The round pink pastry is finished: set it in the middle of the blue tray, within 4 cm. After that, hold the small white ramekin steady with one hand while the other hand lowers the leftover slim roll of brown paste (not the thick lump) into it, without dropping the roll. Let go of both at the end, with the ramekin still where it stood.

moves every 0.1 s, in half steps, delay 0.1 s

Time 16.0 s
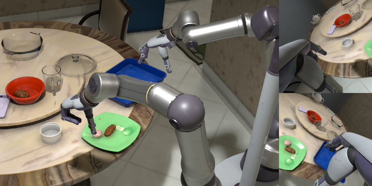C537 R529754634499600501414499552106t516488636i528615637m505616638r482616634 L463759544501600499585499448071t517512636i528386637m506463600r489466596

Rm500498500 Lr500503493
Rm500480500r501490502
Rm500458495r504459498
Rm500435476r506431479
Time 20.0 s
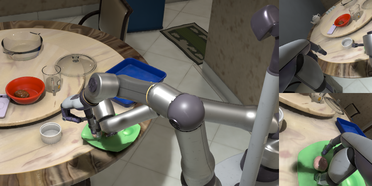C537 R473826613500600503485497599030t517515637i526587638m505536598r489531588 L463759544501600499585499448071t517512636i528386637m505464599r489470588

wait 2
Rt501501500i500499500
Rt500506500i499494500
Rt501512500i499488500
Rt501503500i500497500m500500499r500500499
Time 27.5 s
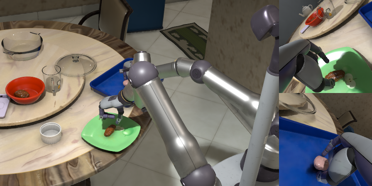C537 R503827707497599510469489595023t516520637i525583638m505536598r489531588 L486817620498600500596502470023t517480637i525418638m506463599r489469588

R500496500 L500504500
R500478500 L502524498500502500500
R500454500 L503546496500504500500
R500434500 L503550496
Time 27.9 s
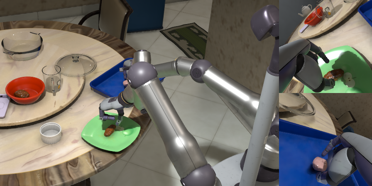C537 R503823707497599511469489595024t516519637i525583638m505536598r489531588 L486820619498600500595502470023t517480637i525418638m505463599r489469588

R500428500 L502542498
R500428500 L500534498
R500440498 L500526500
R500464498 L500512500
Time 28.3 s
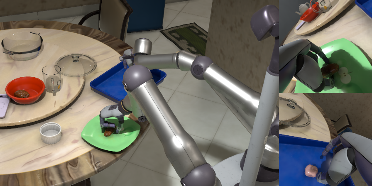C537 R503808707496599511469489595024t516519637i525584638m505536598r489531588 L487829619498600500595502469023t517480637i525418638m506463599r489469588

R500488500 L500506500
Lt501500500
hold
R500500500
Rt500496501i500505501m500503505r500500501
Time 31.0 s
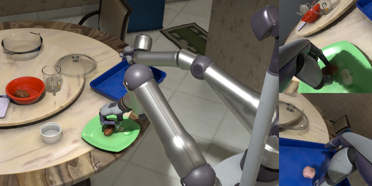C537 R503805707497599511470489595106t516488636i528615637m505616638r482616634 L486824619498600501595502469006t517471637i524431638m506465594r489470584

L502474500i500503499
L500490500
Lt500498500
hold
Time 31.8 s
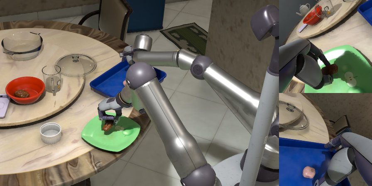C537 R503805707497599511470489595106t516488636i528615637m506616638r482616634 L485818618502600500595498468005t517470637i524432638m505465594r489470584

R463496443496498510500 L440450484508502477500
R448494422496496512500 L425452477512502478500
R445496416494498513500 L417462476514502478500
R442496409493498515500 L409470473515502480500
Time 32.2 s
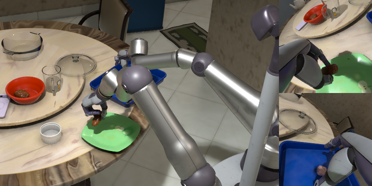C537 R494805694490599508469489594106t516488636i528615637m505616638r482616634 L471808615519598507593484466004t517470637i524432638m506465594r489470584

R444494412493496517500 L407478472517502485500
R444494412491494519500 L407488472518502487500
R442496409490496521500 L405494472520500489500
R443496414493496519500 L409494473519502493500
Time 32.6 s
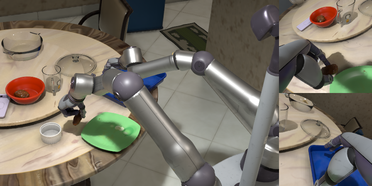C537 R481803674476597502468490594106t516488636i528615637m506616638r482616634 L451804610532593520590477463004t516469637i524432638m506465594r489470584

R442496411493494519500 L408496470521502497500
R442498411490494521500 L411496473520502501500
R443500414490496521500 L419498474520502503500
R444504412491496519500 L429498476517502507500
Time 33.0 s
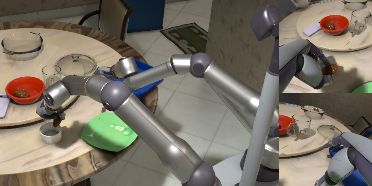C537 R467803654462593496466490594106t516488636i528615637m505616638r482616634 L432803605534588533589482458004t516469637i524432638m506465594r489470584

R442506409491496519500 L442498480514502511500
R442510409493496519500 L467498490509502508500
R442512411493496519500 L488498496504500503500
R443520416493496517500
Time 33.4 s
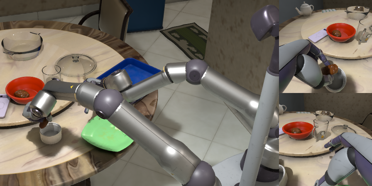C537 R454804634450586490465491593106t516488636i528615637m506616638r482616634 L422802602530586540589490456004t516469637i524432638m505465594r489470584

R441528413493496517500
R450532425494496513500
R458530436496498512500
R476518464
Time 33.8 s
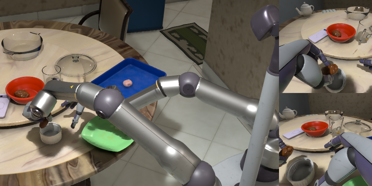C537 R442810617442580484463492593106t516488636i528615637m505616638r482616634 L422802602530586541589490456004t516469637i524432638m506465594r489470584

R492508488
hold
hold
R486514498497498506500
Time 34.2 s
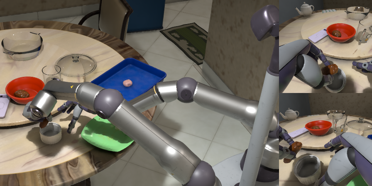C537 R440811614440579484464491593106t516488636i528615637m505616638r482616634 L422802602530586541589490456004t516469637i524432638m506465594r489470584

R471530491496496512500
R465540490497494516500
R467536490497494518500
R469536491495496517500
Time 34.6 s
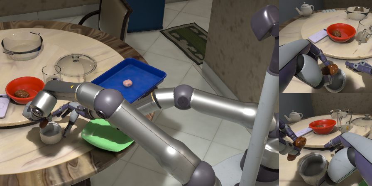C537 R434817612434573481461489592106t516488636i528615637m505616638r482616634 L422802602530586541589490456004t516469637i524432638m505465594r489470584

R471530491495496515500
R475524494498498512500
R481520495499498508500
R489510494
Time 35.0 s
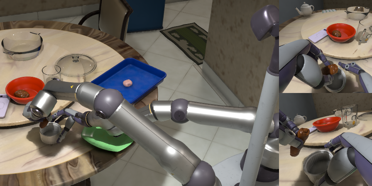C537 R428823610429566477460488591106t516488636i528615637m506616638r482616634 L422802602530586541589490456004t516469637i524432638m506465594r489470584

hold
hold
hold
R499502504t500502501i500498501m500497500r500498500
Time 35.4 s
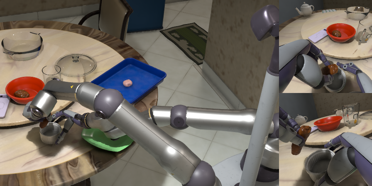C537 R427824610428565477460488591106t516488636i528615637m505616638r482616634 L422802602530586541589490456004t516469637i524432638m506465594r489470584

R499504506t500508501i499492501m500492500r501492500 L500502502
Rt500511501i499489501m500488500r501489500 L503510509
Rt500512501i499489500m500488500r501489500 L506518515
Ri499491500m500488500r501489500 L507524517
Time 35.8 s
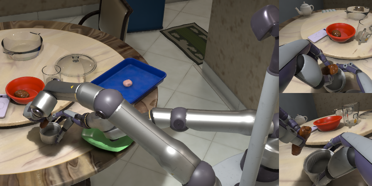C537 R427824610428565477460488591095t516495636i527606639m506606638r483607634 L422804603530586541589490456004t516469637i524432638m505465594r489470584

Rt501496501i500501500m500501500r500496500 L507524517
Rt500499501i500498501m500503500 L507522517
Rt500504501i500497501m500503500 L506520515
Rt500513502i499492501m500496500r500498500 L503514509
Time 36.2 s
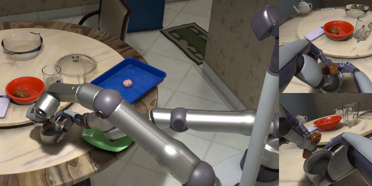C537 R427824610428565477460488591092t516495638i527604639m506604638r484601634 L424809607530586541589490456004t516469637i524432638m506465594r489470584

Rm500495500
Ri500493500
Rt500506500 L500498500
Rr500499500
Rt501507500i500493500m500499499
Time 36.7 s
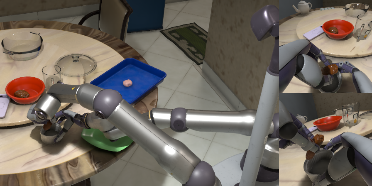C537 R427824610428565477460488591083t516501639i527602639m506599638r484599634 L424810607530586541589490456004t516469637i524432638m505465594r489470584

Rt501508500i500493500m500498499r500498500 L500508500
Ri499492501m500498500 L500524498
Rt501510500m500498500r500498500 L500534498
Ri499491500m500497500r500498500 L500536498
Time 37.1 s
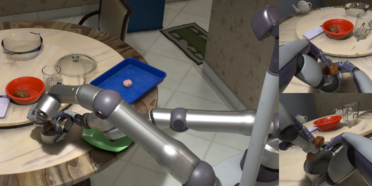C537 R427824610428565477460488591082t516501638i527601638m505598637r484597634 L424812607530586541589490456004t516469637i524432638m506465594r489470584

L500536498
Rt502511501r500498500 L500532498
L500528500
L502524502
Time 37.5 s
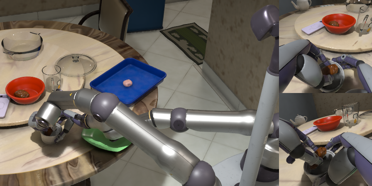C537 R427824610428565477460488591082t516500637i527600638m505597637r484596634 L424819607530586541589490456004t516469637i524432638m506465594r489470584

L502518502
L502518502
L500516502
hold
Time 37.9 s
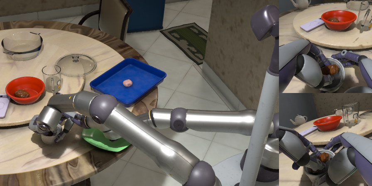C537 R427824610428565477460488591082t516500637i527600638m506597637r484595634 L425824607530586541589490456004t516469637i524432638m505465594r489470584

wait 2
Rt503513501i499491501r500499500 Li500501500
Lt500501500i500498500m500499502r500500502
Lt500502500i500495500m500499504r500499504
Lt500503500i501494500m500498504r500499504
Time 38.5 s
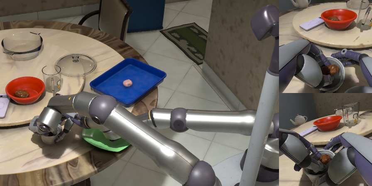C537 R427824610428565477460488591082t516500637i527600638m505597637r484594634 L425825608530586541589490456005t516470637i524432638m505465594r489470584

Lm500499503
Li500496501
L500500500
Li500496501
L500492500
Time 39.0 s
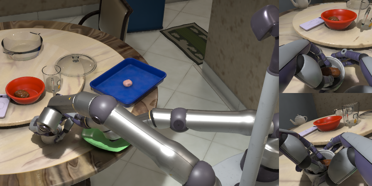C537 R427824610428565477460488591082t517501638i527601638m506597637r484594634 L425825608530586541589490456010t516472637i524427638m505464599r489469588

Rt500512501 L500478500i500496500
L500458498
L499438494i500501500
L498422475
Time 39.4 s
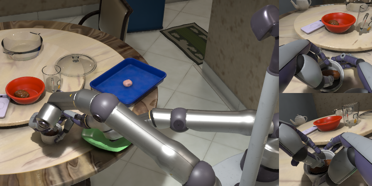C537 R427824610428565477460488591082t516500637i527600638m505597637r484594634 L425818607530586541589490456012t516472637i525423638m505464599r489469588

L498420449
L496432426
L495450418
L497468433
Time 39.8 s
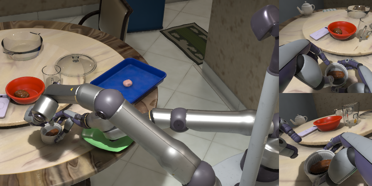C537 R427824610428565477460488591082t516500637i527600638m505597637r484594634 L424803595529586541589490456012t516472637i525425638m505464599r489469588

Rt503513501 L499486467
hold
hold
Rt502509501i500493500 L500500500
Rt500503500i500498500m500499500
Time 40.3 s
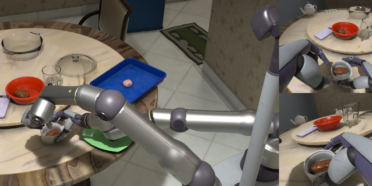C537 R427824610428565477460488591082t516500637i527601638m506597637r484594634 L424800589530586541589490456012t516472637i525425638m506464599r489469588

Rt500499500i500501500m500501500r500501500
Rt500499500i500501500m500502500r500502500
Rt500498500i500502500m500503500r500503500
Rt500498500i500502500m500503500r500503500
Rt500494500i501507500m500507500r499507500
Rt501492499i501509500m500514500r499516500
Rt501493499r499516500
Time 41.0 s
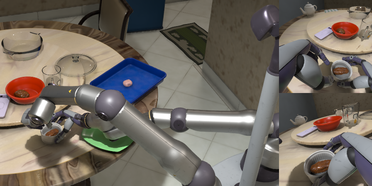C537 R427824610428565477460488591094t516494637i528606638m505603637r484600634 L424800589530586541589490456012t516472637i525425638m506464599r489469588

Rt501497499i500505499r499511500
Ri500502500m500503500
hold
hold
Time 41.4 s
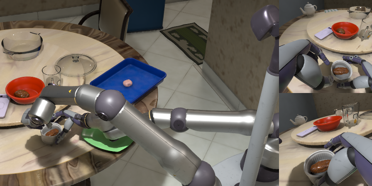C537 R427824610428565477460488591106t517490636i528613638m506613638r483614634 L424800589530586541589490456012t516472637i525425638m506464599r489469588

hold
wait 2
R502498502
R513486506501502496500
R529470511501502492500
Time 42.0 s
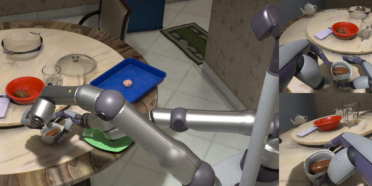C537 R427824610428565477460488591106t517490636i528613638m506614638r483614634 L424800589530586541589490456012t516472637i525425638m506464599r489469588

R542452513505502485500
R548444514506504479500
R548432514506506477500
R546430514506506475500
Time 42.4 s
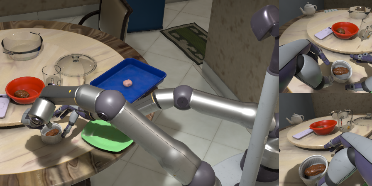C537 R435815613434572481461489592106t517490636i528613638m505614638r483614634 L424800589530586541589490456012t516472637i525425638m505464599r489469588

R541436509506504477500
R534444506505502481500
R520466503504502488500
hold
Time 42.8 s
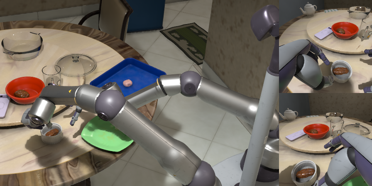C537 R444802616445582486463491592106t517490636i528613638m505614638r483614634 L424800589530586541589490456012t516472637i525425638m505464599r489469588

R502500498500500498500
hold
hold
hold
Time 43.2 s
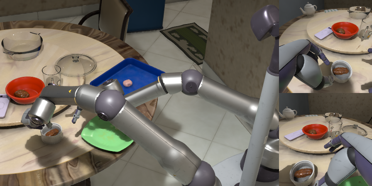C537 R445800616446583486463491593106t517490636i528613638m506614638r483614634 L424800589530586541589490456012t516472637i525425638m505464599r489469588

hold
hold
hold
hold
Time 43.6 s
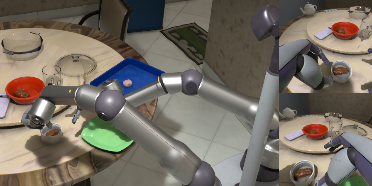C537 R445800616446583486463491593106t517490636i528613638m506614638r483614634 L424800589530586541589490456012t516472637i525425638m506464599r489469588

hold
hold
hold
hold
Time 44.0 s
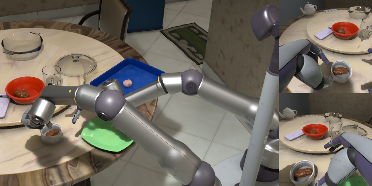C537 R445800616446583486463491593106t517490636i528613638m506614638r483614634 L424800589530586541589490456012t516472637i525425638m505464599r489469588

done
